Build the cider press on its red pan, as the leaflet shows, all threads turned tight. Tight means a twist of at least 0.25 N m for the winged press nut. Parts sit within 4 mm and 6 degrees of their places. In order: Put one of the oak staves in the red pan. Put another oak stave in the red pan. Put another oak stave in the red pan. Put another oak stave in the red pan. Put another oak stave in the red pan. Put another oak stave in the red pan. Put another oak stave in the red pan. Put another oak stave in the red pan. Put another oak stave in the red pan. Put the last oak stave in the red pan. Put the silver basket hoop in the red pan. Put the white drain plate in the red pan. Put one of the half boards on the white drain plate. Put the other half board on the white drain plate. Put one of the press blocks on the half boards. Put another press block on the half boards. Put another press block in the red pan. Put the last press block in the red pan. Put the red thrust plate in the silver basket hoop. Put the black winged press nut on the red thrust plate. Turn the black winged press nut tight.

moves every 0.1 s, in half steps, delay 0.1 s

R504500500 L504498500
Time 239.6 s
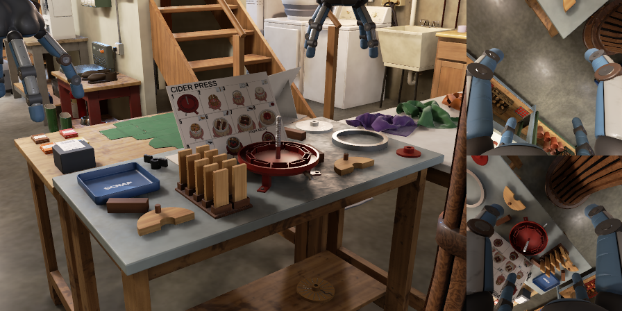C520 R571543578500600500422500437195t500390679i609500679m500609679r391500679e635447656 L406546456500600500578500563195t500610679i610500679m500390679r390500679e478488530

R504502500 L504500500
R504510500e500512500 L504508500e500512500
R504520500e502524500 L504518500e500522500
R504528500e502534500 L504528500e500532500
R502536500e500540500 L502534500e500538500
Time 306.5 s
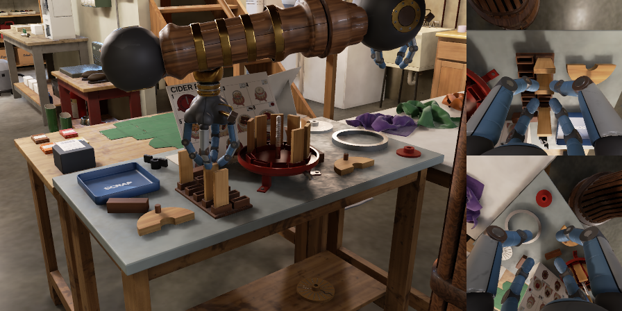C520 R632566656500600500422500437070t500455679i544500679m500544679r456500679e733484630 L485613553500600500482500402034t500527679i527500678m500473679r473500679e460529452

L500516498t500498499i498500499m500502499r503500499
Lt500493497i490500495m500511495r511500495
L502498498t500497500i497500500m500503500r504500500
Lt500502501i501499501m500499501r498500501
Lt500497498i495499497m501505497r506501497
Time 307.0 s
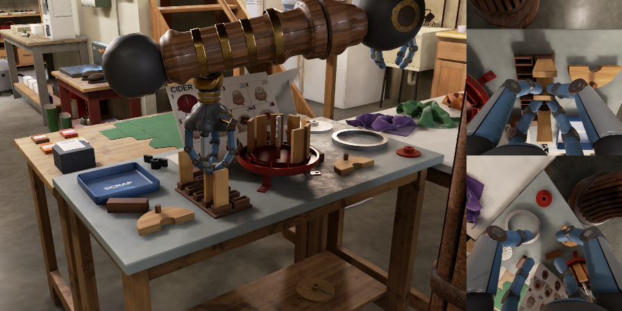C520 R632566656500600500422500437070t500455679i544500679m500544679r456500679e733484630 L485617553500600500482500402020t500520678i520501677m499480678r480499678e460532453

Lt500489493i484499490m501516490r517501489
Lt500484490i477499485m501523485r524500484
L500482498i480498488r521501487
L502454498t500488493i483495490m503517490r518505489
L519442509500506500500i486493492m504517490r517507490e494468521
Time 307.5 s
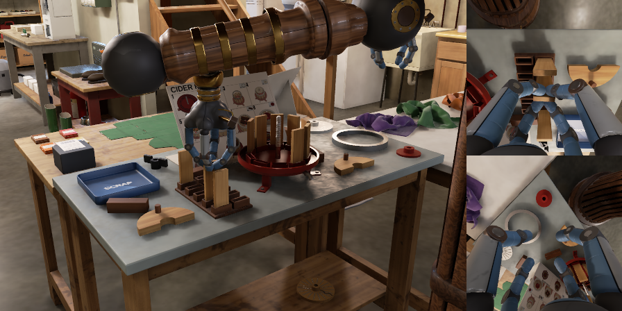C520 R632566656500600500422500437070t500455679i544500679m500544679r456500679e733484630 L485614553500600500482500402012t500517675i514505674m497485674r485496674e460531453

L550444530500516500500i486492492r517508490e490470551
L578454548500526500500i486491492e488476579
L593460559500532500500e492484601
L601462565500534500500i486490491m505517490r517509489e496488613
L605464564500534498500e503484618
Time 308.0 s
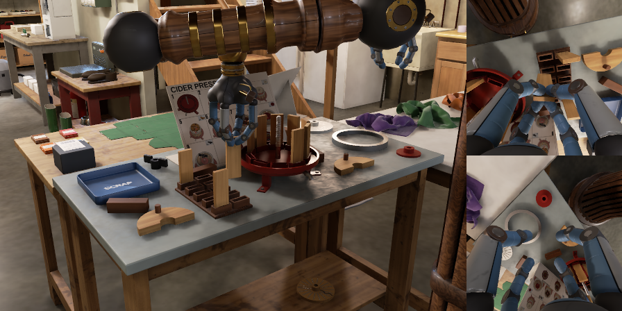C520 R632566656500600500422500437070t500455679i544500679m500544679r456500679e733484631 L503601565500600500461500408012t500517675i514505674m497485675r485496675e458524468

L603468562500534498500i486489491r517511489e513486625
L603468562500534500500e519490623
L593480557502532500500e526496612
L576498544502526498500i486487491m506517489r517512489e527506588
L548516526500518498500e518514555
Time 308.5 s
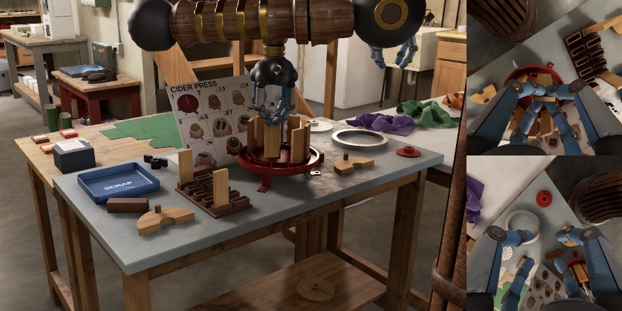C520 R632566656500600500422500437070t500455679i544500679m500544679r456500679e733484631 L530594583499600500434499425012t500517675i514504674m497485675r485496675e462520502

L519526509i486486491r517513489e510520523
L502524498e500516500
Li486486491r517514489
hold
Li486485491m507517490r517515489
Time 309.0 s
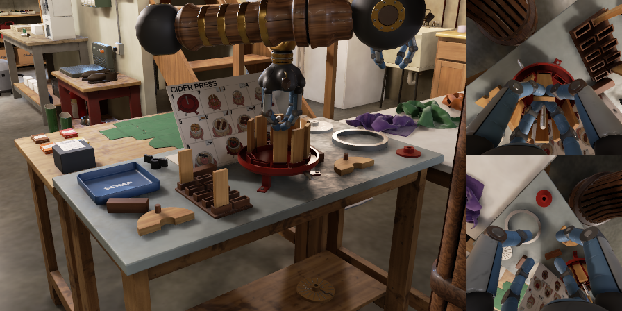C520 R632566656500600500422500437070t500455679i544500679m500544679r456500679e733484630 L534598586500600500430500428012t500517675i514504674m497485675r485497675e464523509

hold
L500502498t499488493i486484491r517516489
L498506498
L498510496502498500500t499488493i486483491m508517489r518517488
L498516496
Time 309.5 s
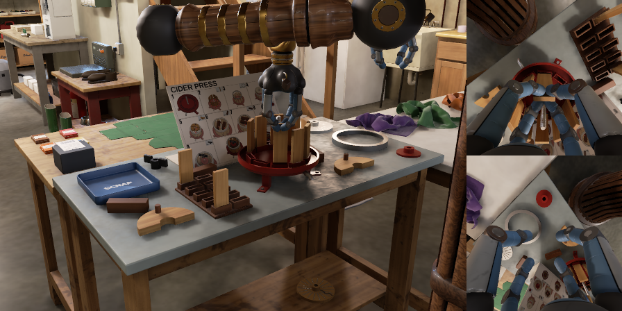C520 R632566656500600500422500437070t500455679i544500679m500544679r456500679e733484630 L534600586500600500430500428013t500517676i514504674m497485675r485497675e464523509

L500514496500500500500
hold
L500510498
Lt499488492m510517489
hold
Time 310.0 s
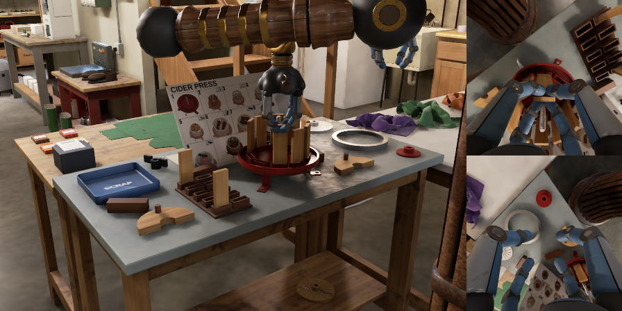C520 R632566656500600500422500437070t500455679i544500679m500544679r456500679e733484631 L534600586500600500431500428012t500517676i514504674m497485674r485497675e464524509

L500504496
L500494496
L500490498
hold
L502496496
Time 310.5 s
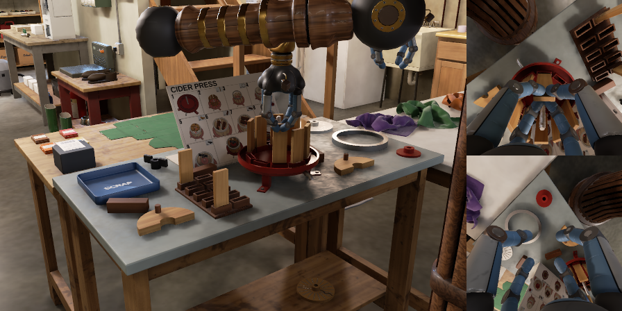C520 R632566656500600500422500437070t500455679i544500679m500544679r456500679e733484630 L534599586500600500431500428013t500517675i514504674m497485675r485497675e464524509

Lt499487492i486483490m511517489
Lt499487492
L500498496t499487492
L500500494500502500500t499487492
L500502494500504500500t499487492m512517489
L500504494t499487492
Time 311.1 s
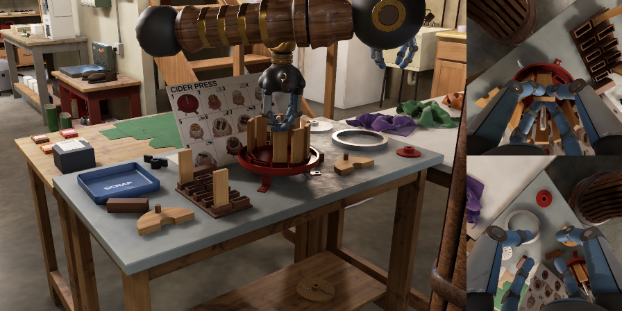C520 R632566656500600500422500437070t500455679i544500679m500544679r456500679e733484630 L534599586500600500430500429013t500517675i514504674m497485675r485497675e464524509

L500508496t499487492
L500510496t499487492
L502510496t499487492
Lt499487492
Lt499487493
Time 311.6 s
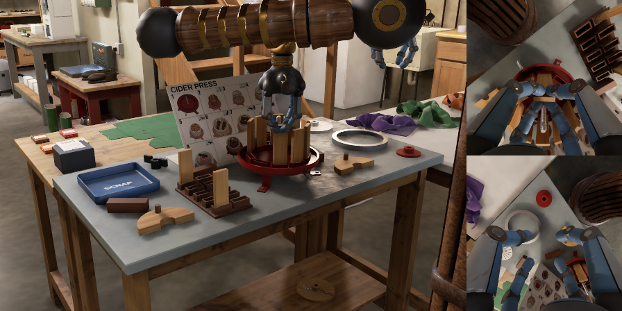C520 R632566656500600500422500437070t500455679i544500679m500544679r456500679e733484630 L534600585500600500429500429012t500517675i514504674m498485675r485497675e464524508

L500510498t499487493m513517489
Lt498487493
L500504496t498488493
L500494496t498487493
L502490496t498487492
Lt498487492m513517489
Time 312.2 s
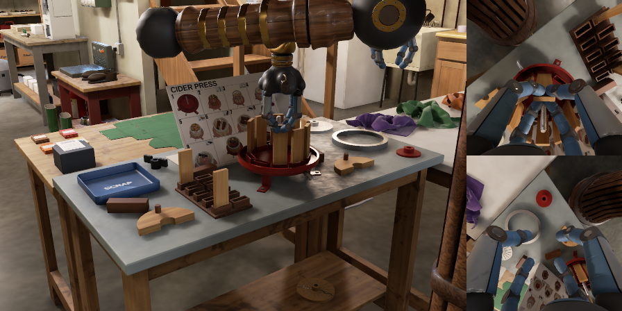C520 R632566656500600500422500437070t500455679i544500679m500544679r456500679e733484631 L534600585500600500429500429013t500517676i515504674m498485675r485497675e464524508

L500496496t498487492
Lt498487492m514517489
Lt498487492
L500498500t498487492
L498500502500498500500t498487491r517517488
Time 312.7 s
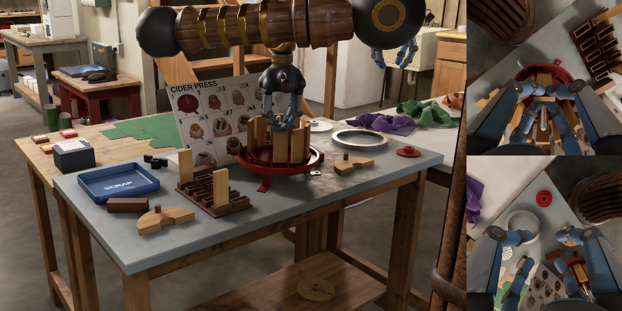C520 R632566656500600500422500437070t500455679i544500679m500544679r456500679e733484630 L534599585500600500429500429013t500517676i515504674m498485675r485497675e464524508

L496502502500496500500t498487491e502496506
L498504500t498487492
L500506498t498487492
L500510496t498487492m514517488
L500510496t498487492m515517488
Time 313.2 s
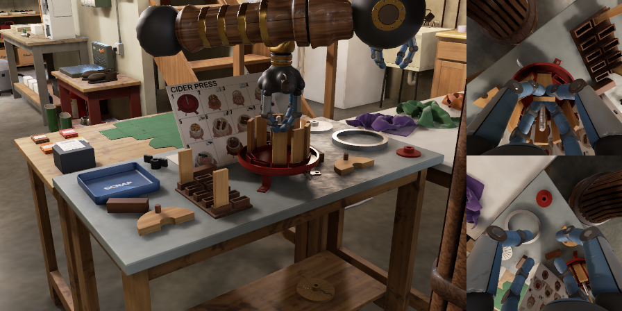C520 R632566656500600500422500437070t500455679i544500679m500544679r456500679e733484630 L534600586500600500431500428013t500517675i515504674m498485675r485497675e464524509

Lt498487492
Lt498487492r517517489
Lt498487492
Lt498487492
L500504498t499493496i492494496m504509495r509506495
L500516498t500499500i499500500m500501500r501500500
L500518496t500501500i501500500m500499500r499500500
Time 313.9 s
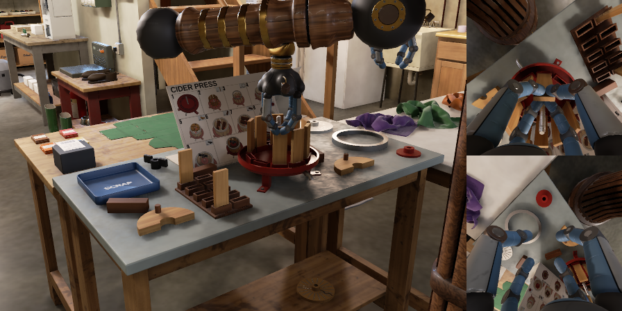C520 R632566656500600500422500437070t500455679i544500679m500544679r456500679e733484630 L534602586500600500431500428013t500517675i515504674m498485675r485497675e464525509

Lt500502500i502499500m501498500r498501500
Lt500502499i503499500m501498499r498502499
L500498498t500503500i503499500m501498500r498502500
Lt500508501i509497502m502491501r491503501
Lt500511503i511496504m502489503r487504503
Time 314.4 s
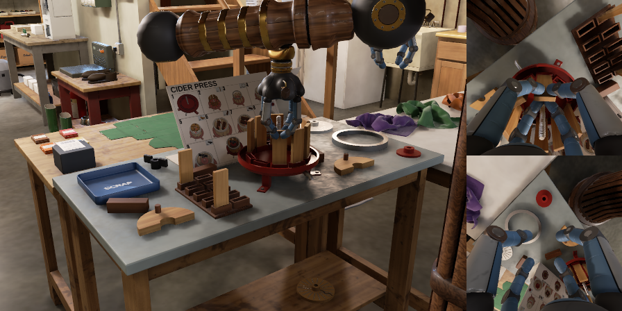C520 R632566656500600500422500437070t500455679i544500679m500544679r456500679e733484630 L534605586500600500431500428019t500521675i518505674m498482675r482496675e464526509

Lt500508503r489503503
L500494496t500503502i506498503
L500480496i503499501m501497501r498500501
L500458496
L482450495500496500500t500499500i499499500m500500501r501500500
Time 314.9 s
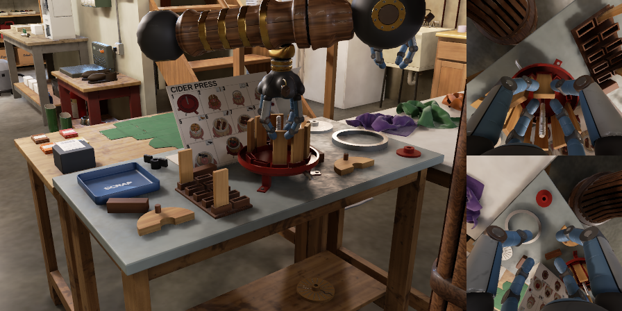C520 R632566656500600500422500437070t500455679i544500679m500544679r456500679e733484630 L534603586500600500431500428039t500530679i529501679m500471678r470500678e464525509

L452458496500488500500t500494498i492500497m500507498r507500497e488472471
L417478494500480500500t500499500i498500500m500501500r501500500e482478449
L391498494500474500500t500494498i492500497m500508497r508500497
L379514491500472498500t500502501i504500502m500497502r498500502
L375520491502470500500t500502501e487514433
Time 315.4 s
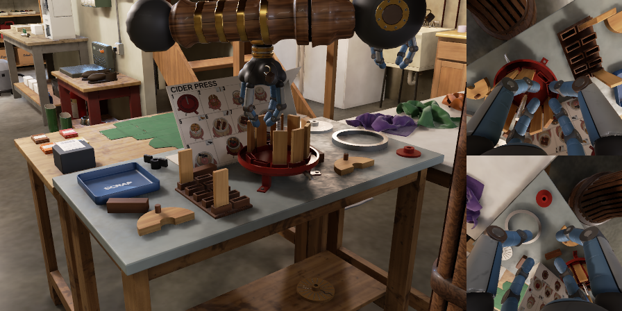C520 R632566656500600500422500437070t500455679i544500679m500544679r456500679e733484630 L517595585500600500441500419033t500527678i525500677m500474677r473500677e461520498

L377524491502470502500m500496502e492510446
L379528493500470502500e495510458
L379530493500472502500i501500500e498514468
L381532493500472502500e498514470
L397534494502474502500
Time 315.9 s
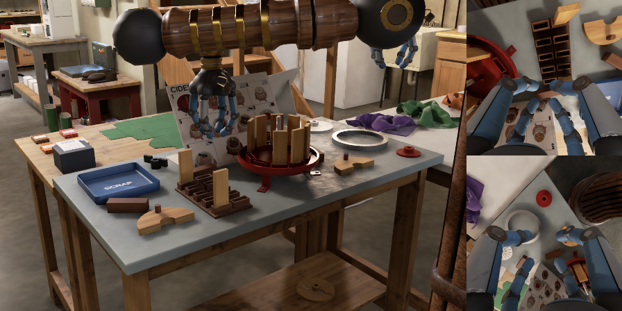C520 R632566656500600500422500437070t500455679i544500679m500544679r456500679e733484630 L482602584501600500466500406037t500528679i529500679m500472679r472500679e458524482

L423536494502480502500
L454526495500488502500
L482510497
hold
L504498500
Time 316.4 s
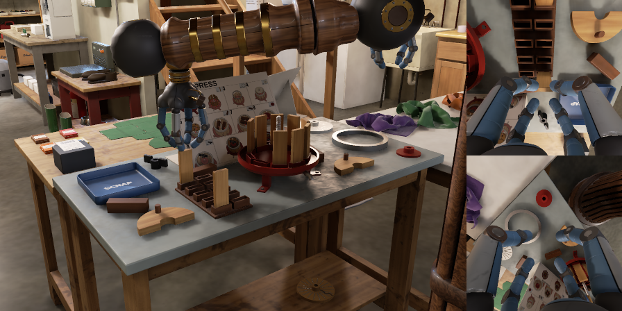C520 R632566656500600500422500437070t500455679i544500679m500544679r456500679e733484630 L464610582501600500482500402037t500528679i529500679m500472679r472500679e458528478

hold
hold
L502506498500498502500
L502516498t500497500i497500500m500503500r503500500
L502530498t500498499i497500499m500504499r503500499
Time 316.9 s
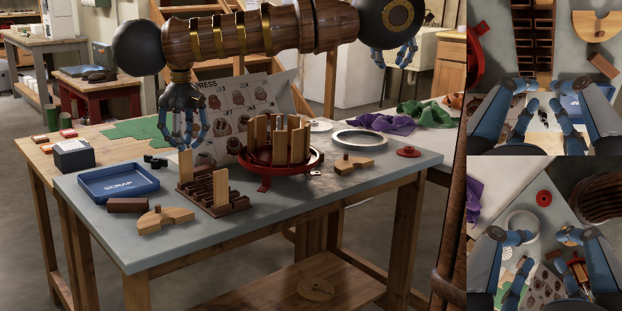C520 R632566656500600500422500437070t500455679i544500679m500544679r456500679e733484630 L464610583500600500482500402037t500528679i529500679m500472679r472500679e458528479

L502538498t500493497i489500495m500511495r511500495e505520508
L502526498t500496500i496500500m500504500r504500500e502510506
Lt500492501i493500501m500507501r507500501
Lt500501500i501500500m500500501r499500500
Lt500492495i487500493m500514493r513500493
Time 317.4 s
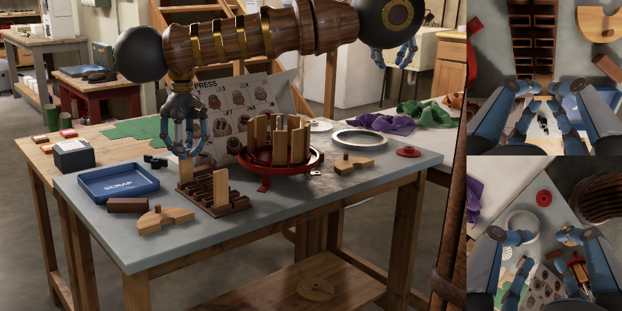C520 R632566656500600500422500437070t500455679i544500679m500544679r456500679e733484630 L464617583500600500483500402023t500522678i522500678m500478678r479500678e459531479

Lt500486491i478500486m500522485r522501486
L500494496t500484491i478499487m501522486r522501487
L500470498i482496489m503518488r518504489
L506444500500494500500t500488493i485493491m504517490r517506490
L533438510500474500500i486492492m505517490r517507490e497472518
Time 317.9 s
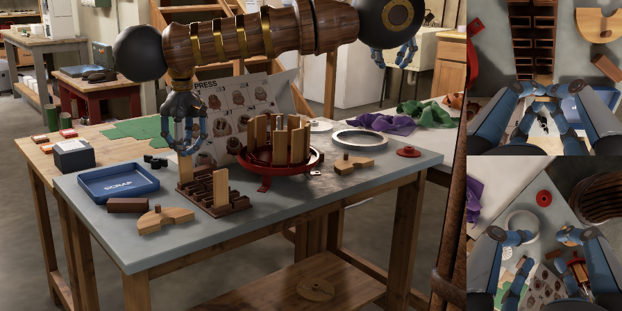C520 R632566656500600500422500437070t500455679i544500679m500544679r456500679e733484630 L464614583500600500483500402012t500517676i514505674m497485675r485496675e459530479

L564446521500452500500r517508490e503490534
L580456530500440500500i486491492e508514548
L587466532500436500500i486490491r517509489e508512552
L591472531500432500500e511508561
L593470533500430500500i486489491m506517489r517511489e513504565
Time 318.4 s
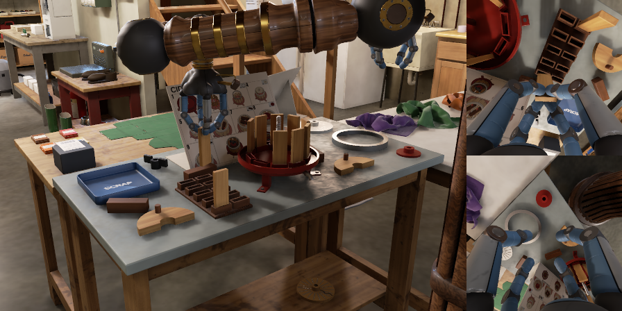C520 R632566656500600500422500437070t500455679i544500679m500544679r456500679e733484630 L481601589499600500527500404012t500517676i515504674m497485675r485496675e459528487

L595474531500430498500e515504567
L595476531500430498500e517504567
L586484530500436500500i486488491r517512489e519510563
L574496527502444500500e520512557
L549512516502462498500i486487491m507517490r517514489
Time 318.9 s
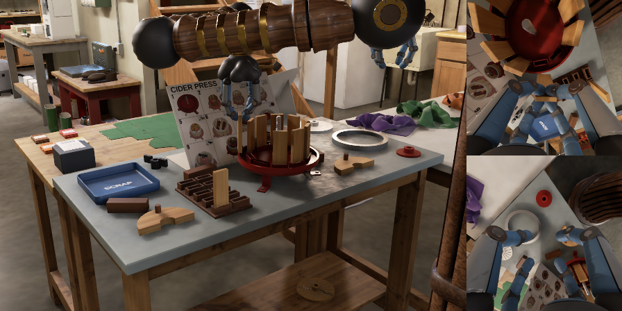C520 R632566656500600500422500437070t500455679i544500679m500544679r456500679e733484630 L507594599499600499581500441012t500517676i514504674m497485675r485497675e464529505

L518524503
L502522496i486486491m508517490r517515489
L498508496500500500500
Lt499488492i486485491m508517489r517516488
hold
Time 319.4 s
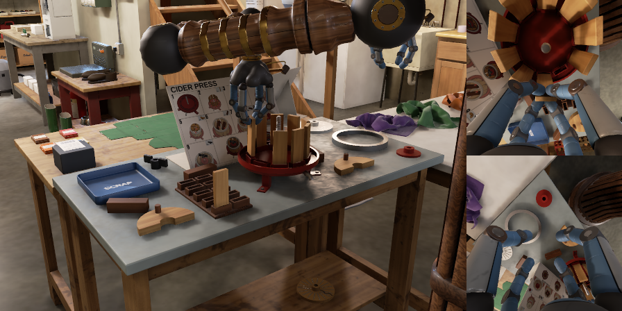C520 R632566656500600500422500437070t500455679i544500679m500544679r456500679e733484630 L513599601500600499590500455012t500517676i515504674m497485675r485497675e466532509

Lt499487492i486484491m509517489
L500502498500502500500
L498504498500504500500
L498510498500504498500t499487492i486483490m510517489
L500516496
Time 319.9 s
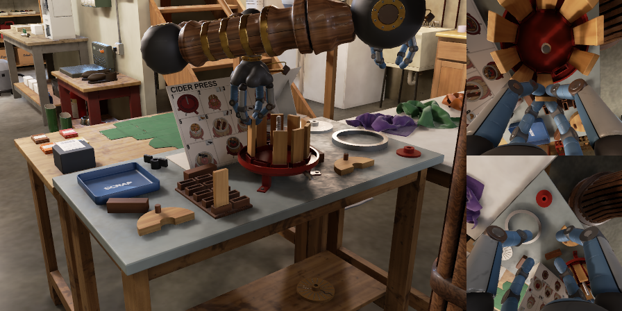C520 R632566656500600500422500437070t500455679i544500679m500544679r456500679e733484630 L513599602499600499589500454012t500518675i515504674m497485675r485497675e466532510

L500514496
hold
hold
hold
hold
L500510498t499491495i489488494m507512493r513511493
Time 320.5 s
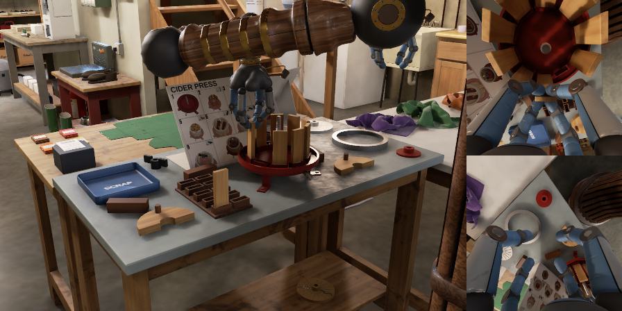C520 R632566656500600500422500437070t500455679i544500679m500544679r456500679e733484630 L513602602500600499588499453012t500517675i515504674m497485675r485497675e466534509

L500520498t500497498i497496498m502504498r504504498
L500514496t500501500i501500500m500499500r499500500
L500500496t500501500i501500500m500499500r499500500
Lt500502500i502499500m501498500r498501500
Lt500502500i503499500m501498500r498501500
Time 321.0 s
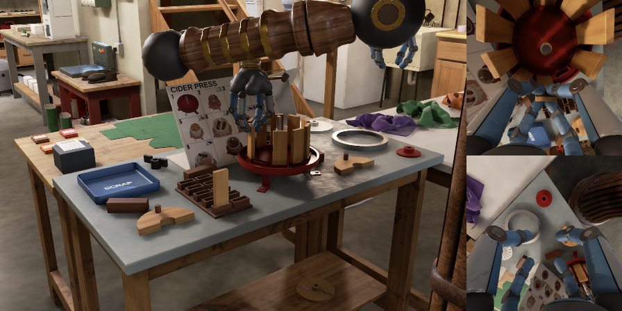C520 R632566656500600500422500437070t500455679i544500679m500544679r456500679e733484630 L513605602500600499588499453016t500519676i516505675m496483676r483496676e466536509

L500496498t500506500i507498501m502492500r493502500
L500490498t500509502i511496503m503488502r489503502
L500470496i510496504m502490503r490503503e496476504
L497452492500504500500t500503502i506498503m501495503r495502503e494468502
L490450471500518500500i502499502
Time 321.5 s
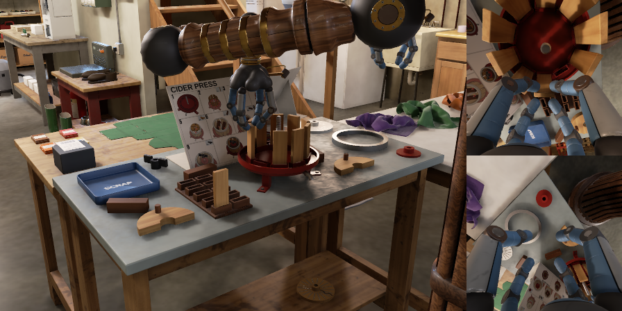C520 R632566656500600500422500437070t500455679i544500679m500544679r456500679e733484630 L513600602500600499588499453037t500529678i527501678m499472678r472499678e466534509

L480462443500534500500m501500501r500500501
L467482414502550500500i500499500
L460500395500562498500e474492398
L458512389500566498500e479496387
L458518389500566498500i501500500e487502383
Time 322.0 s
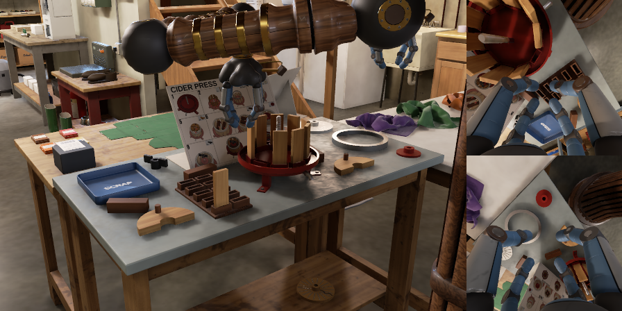C520 R632566656500600500422500437070t500455679i544500679m500544679r456500679e733484630 L505594581500600500560500420037t500528678i528500679m500472679r471500679e460529491

L458524389498566500500e493500380
L460528391498566500500e501498384
L462534397498564500500e507500385
L463538403498560500500e514502395
L473542428498546500500e514508425
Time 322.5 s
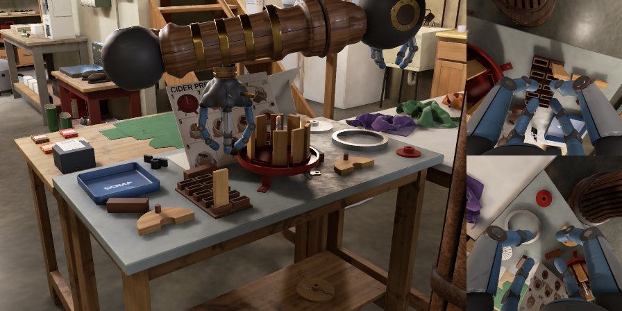C520 R632566656500600500422500437070t500455679i544500679m500544679r456500679e733484630 L494603552500600500500500400037t500528678i529500679m500472679r471500679e460529456

L485542455500528500500e513512457
L495526480500514500500e505504484
Le500502502
L500498500
hold
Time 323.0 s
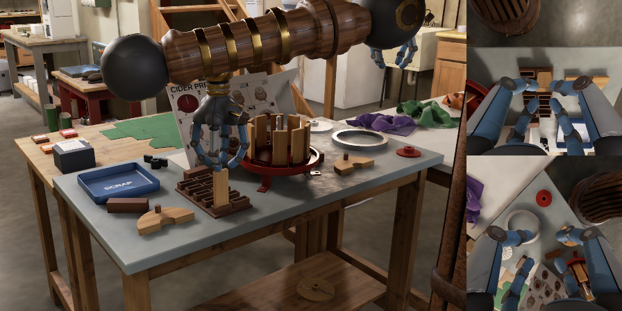C520 R632566656500600500422500437070t500455679i544500679m500544679r456500679e733484631 L491610543500600500481500402037t500528678i529500679m500472679r471500679e462531443

hold
L502506496
L502514498498498500500t500498500i497500500m500503500r503500500
L502528498t500499500i497500499m500503499r503500499
L502538498t500494497i490500495m500511495r511500495
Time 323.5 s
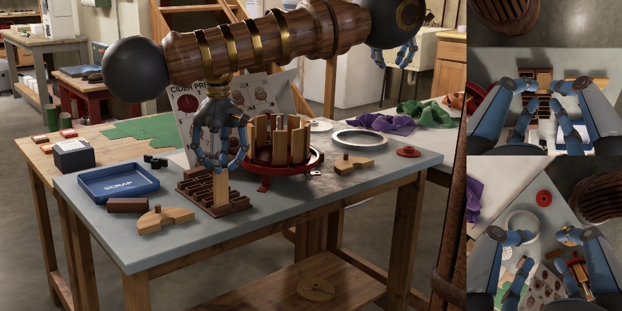C520 R632566656500600500422500437070t500455679i544500679m500544679r456500679e733484631 L491612543500600499482499402035t500527678i528500679m500473679r473500679e463532443

L502528498t500497500i496500500m500504500r504500500
Lt500492501i493500501m500508501r508500501
Lt500492502i494500503r505500503
Lt500495498i493500497m500508496r508500496
Lt500491493i484500489m500517489r517501489
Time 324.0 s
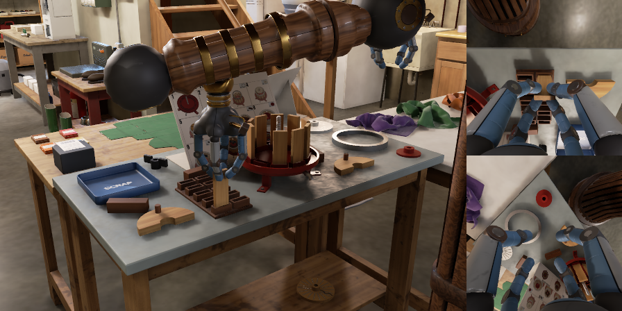C520 R632566656500600500422500437070t500455679i544500679m500544679r456500679e733484631 L491617543500600499482499402019t500520680i520500680m500480680r480499680e463535444

L500494498t500487489i477499483m501524483r524502482
L500470498i480497486m502520486r520503486
L504444504500504500500i483494489m504517489r518505488e491466511
L522440528500524500500i485492491r517507489e483462543
L540448557500546500500i485491491m505516490e478464580
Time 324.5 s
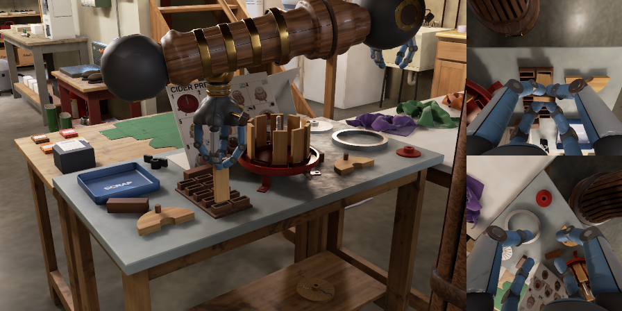C520 R632566656500600500422500437070t500455679i544500679m500544679r456500679e733484631 L492609544500600499478499402012t500518675i515505674m497486675r485496675e462531444

L552456580500560500500r517508489e478468608
L559462592500568500500i485490491r517509489e485474625
L561466594500570500500e493480627
L563468592502570500500i485489491m506516490r517510489e503480626
L563472592502570500500e511480625
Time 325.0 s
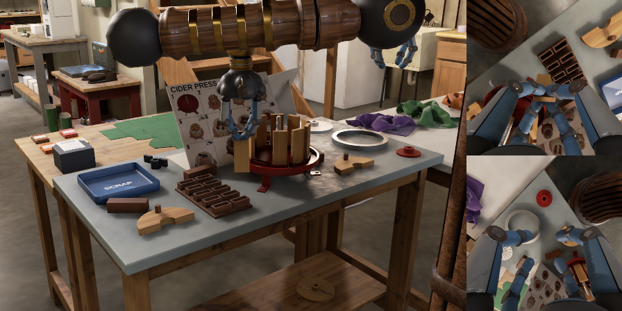C520 R632566657500600500422500437070t500455679i544500679m500544679r456500679e733484631 L507598568500600499426499433012t500518675i515504674m497486675r485497675e458523474

L561476588502568500500i485488491r517511489e519486619
L554488576502560500500e522492601
L541502561502548500500i485487491m507516490r517512489
L520518533502526498500i485486491r517513489
L504526506502508498500
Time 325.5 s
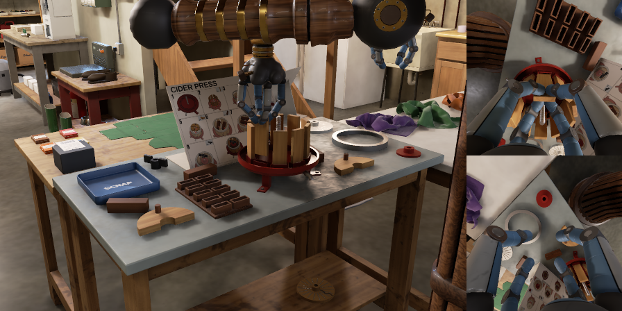C520 R632566657500600500422500437070t500455679i544500679m500544679r456500679e733484630 L521595590499600499401499483012t500518675i515504674m497485675r485497675e462519504

L498518494t499488493i485485490m508517490r518514488
hold
Lt499488493i485484490r518515488
hold
Lt499488493i485484490m509517489r518516488
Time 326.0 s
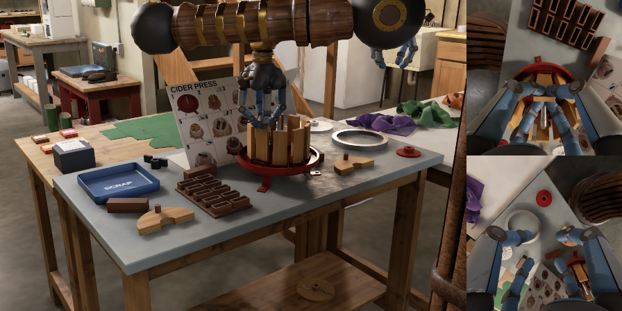C520 R632566656500600500422500437070t500455679i544500679m500544679r456500679e733484630 L521599590500600500401500484012t500518675i515503675m497485675r485497675e463521505

L498502496
L498508496
L498514498
L500516498
L500510496t499488492i485483489m510517489
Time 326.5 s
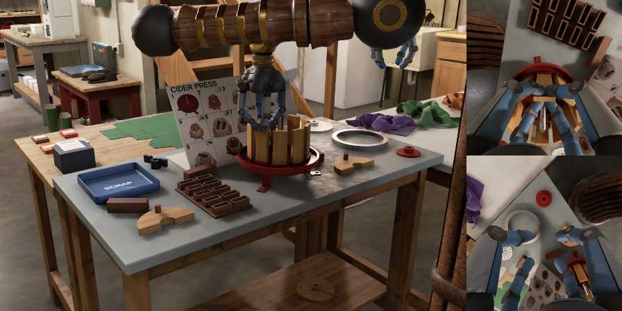C520 R632566656500600500422500437070t500455679i544500679m500544679r456500679e733484630 L521601591500600500401500484013t500518676i515503675m497485675r485497675e463523505

hold
hold
hold
R495528510 L500510498t499494496i492494495m504509495r510505494
R488560527e478536530 L500520498t500500501i499500500m500501500r501500500
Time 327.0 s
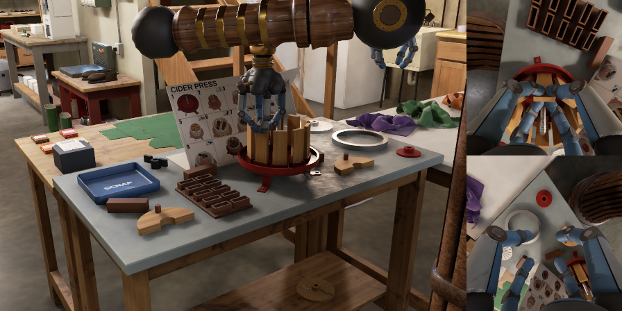C520 R632567657500600500422500437070t500455679i544500679m500544679r456500679e733484630 L521602590500600500401500484013t500518675i515503674m497485675r485497675e463524504

R483588541e469550538 L500516498t500501500i501500500m500499500r499500500
R482602550e465562541 L500504498t500501500i502499500m500498500r498501500
R482608552e465570539 Lt500502500i502498500m501498500
R482608552e461574537 L500498496t500503500i503498500m501497500r498501500
R480608550e462572533 L500494496t500508501i509497502m502490501r490503501
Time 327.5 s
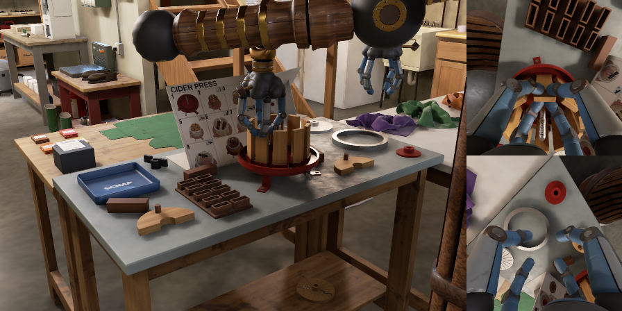C520 R627594670500600499422499437070t500455679i544500679m500544679r456500679e726499639 L521605591500600500401500484018t500520676i518504675m497482676r482496676e463525505

R480608550e458572531 L500488496t500511502i512496503m503488502r487504502e502498506
R482608552e456572527 L500470496t500507502i510497503r490503502e498482502
R482604550e454572524 L497450492i506498502m501495502r495501502
R485586541e457558519 L482440471t500500501
R490562529e469542512 L464440443i501500501m500499501
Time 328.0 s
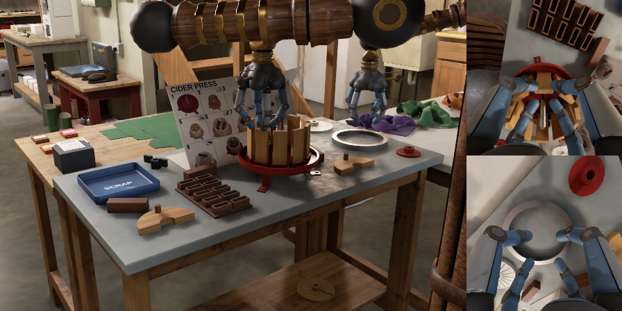C520 R622624684500600498422499437070t500455679i544500679m500544679r456500679e715518647 L520597590500600500401500484040t500530678i529500678m500471678r470500678e462521504

R493528513 L450442420500500500500
R498504500 L441444410
Re494504502 L439448406e488472391
L439450406e494472388
L439450408e502472388
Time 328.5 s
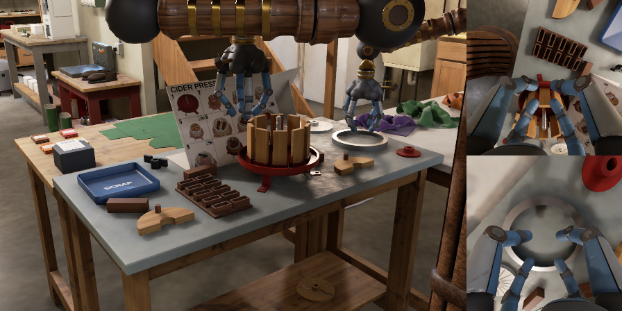C520 R621631687500600500422500437070t500455679i544500679m500544679r456500679e711524648 L506581567499600501401500484040t500530679i530500679m500470679r470500678e457512477

L437452408e507476383
L439452408e513480385
L441452410e520480394
L452464425e520490416
L464472447e516492445
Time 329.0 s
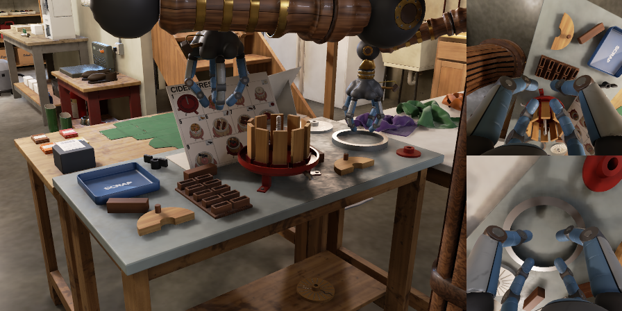C520 R621631687500600500422500437070t500455679i544500679m500544679r456500679e711524648 L489568542500600501401500484040t500530679i530500679m500470679r470500678e461506444

L480484473e508488475
Le500496498
hold
hold
hold
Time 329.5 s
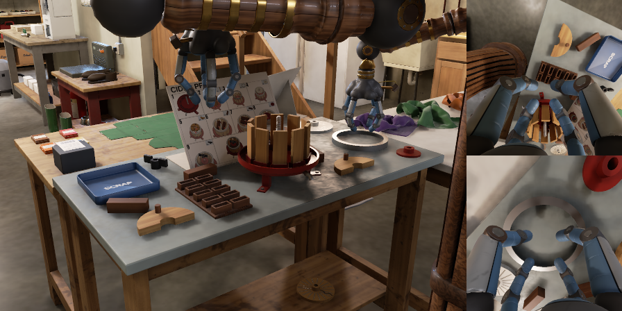C520 R621631688500600500422500437070t500455679i544500679m500544679r456500679e711524648 L486566538500600500401500484040t500530679i530500679m500470679r470500678e464504435

L502498496
R502496496 L502498496
R502496496 L504498496
hold
hold
